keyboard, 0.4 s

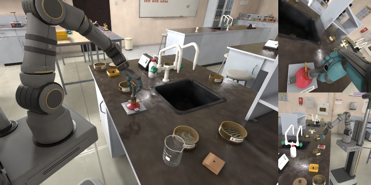R -19 381 666, 0 100 0, 91 0 -41, 28, tips 12 19 104, 20 60 105, 5 60 105. Camera 503, 1 52 85, 100 -2 0

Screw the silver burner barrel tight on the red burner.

> a1 w1 q33 x1
